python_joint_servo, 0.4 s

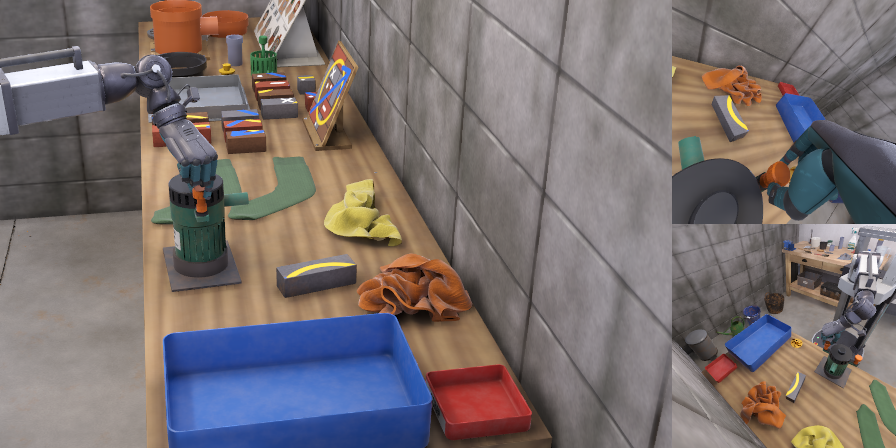R joints -29 91 136 -35 -80 72, 680 237 214, -2 0 -100, 76 -65 -1, 7, tips 16 27 122, 15 66 123, 7 33 78, -8 29 71, -16 30 62. Torso joints 700. Base. Camera 982 -1386 990, -2 89 -46, 100 3 1
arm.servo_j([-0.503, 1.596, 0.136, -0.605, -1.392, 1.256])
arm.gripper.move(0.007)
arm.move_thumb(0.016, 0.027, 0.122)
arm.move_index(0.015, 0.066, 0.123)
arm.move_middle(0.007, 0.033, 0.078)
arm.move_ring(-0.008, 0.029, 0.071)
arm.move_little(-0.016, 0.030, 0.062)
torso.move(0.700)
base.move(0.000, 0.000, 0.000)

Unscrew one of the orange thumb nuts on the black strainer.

arm.servo_j([-0.367, 1.600, 0.084, -0.131, -0.980, 0.221])
arm.gripper.move(0.000)
arm.move_thumb(0.017, 0.047, 0.115)
arm.move_index(0.018, 0.045, 0.117)
arm.move_middle(0.007, 0.032, 0.073)
arm.move_ring(-0.008, 0.028, 0.066)
arm.move_little(-0.016, 0.030, 0.058)
